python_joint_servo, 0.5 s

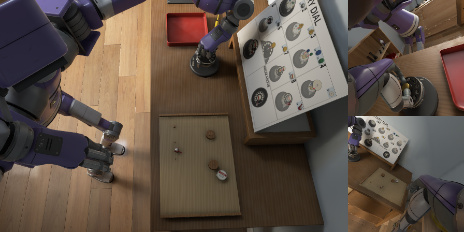R joints -21 114 116 134 114 -101 60, 310 -182 1202, 0 0 -100, 97 25 0, 96, tips 15 -12 123, 21 106 124, 4 106 125, -13 107 122. L joints 130 54 -113 59 132 -103 -127, 488 372 932, 1 0 -100, 66 75 0, 8, tips 18 -31 107, 18 -62 108, 6 -45 63, -10 -43 56. Torso joints 382. Base. Camera 531 -255 1732, -10 39 -92, 95 30 2
right.servo_j([-0.373, 1.981, 2.016, 2.332, 1.987, -1.758, 1.047])
right.gripper.move(0.096)
right.move_thumb(0.015, -0.012, 0.123)
right.move_index(0.021, 0.106, 0.124)
right.move_middle(0.004, 0.106, 0.125)
right.move_ring(-0.013, 0.107, 0.122)
left.servo_j([2.266, 0.936, -1.965, 1.029, 2.300, -1.803, -2.214])
left.gripper.move(0.008)
left.move_thumb(0.018, -0.031, 0.107)
left.move_index(0.018, -0.062, 0.108)
left.move_middle(0.006, -0.045, 0.063)
left.move_ring(-0.010, -0.043, 0.056)
torso.move(0.382)
base.move(0.000, 0.000, 0.000)

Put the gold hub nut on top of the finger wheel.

left.servo_j([2.264, 0.935, -1.965, 1.030, 2.301, -1.800, -2.207])
left.gripper.move(0.013)
left.move_thumb(0.018, -0.027, 0.106)
left.move_index(0.018, -0.065, 0.108)
left.move_middle(0.006, -0.044, 0.065)
left.move_ring(-0.010, -0.042, 0.058)
